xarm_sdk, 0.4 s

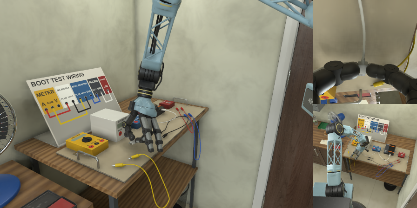R 722 -103 46, 11 36 -93, -90 44 6, 8, tips 0 -20 158, 30 104 172, 0 12 161, -30 111 168. Base. Camera 449 605 452, 24 -92 -32, -97 -26 0
arm.set_servo_cartesian([721.9, -103.3, 45.9, 176.4, 21.7, -117.4])
arm.set_gripper_position(45)
arm.move_thumb(0.0, -19.8, 158.0)
arm.move_index(30.3, 104.4, 171.5)
arm.move_middle(0.0, 11.6, 160.8)
arm.move_ring(-30.3, 110.5, 168.5)
base.move(0.0, 0.0, 0.0)

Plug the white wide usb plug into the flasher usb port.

arm.set_servo_cartesian([721.9, -103.8, 47.7, 176.3, 21.7, -117.2])
arm.set_gripper_position(0)
arm.move_thumb(0.0, -12.5, 154.2)
arm.move_index(30.3, 95.6, 176.1)
arm.move_middle(0.0, 0.3, 154.8)
arm.move_ring(-30.3, 100.0, 173.7)
base.move(-0.1, 0.0, 0.0)
